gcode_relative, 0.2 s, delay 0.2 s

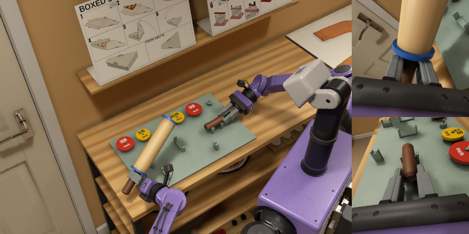R 510 -304 49, 33 88 -34, 94 -35 0, 26. L 586 154 110, 94 -19 -27, -33 -47 -82, 27. Base. Camera -110 776 1365, 43 -54 -73, -81 -59 -4

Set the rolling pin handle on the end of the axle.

T1 G91 G1 X1.0 Y2.4 Z13.9 A-0.3 B0.1 C0.2 S0.0
T2 G91 G1 X0.0 Y0.0 Z0.0 A0.0 B0.0 C0.0 S17.0
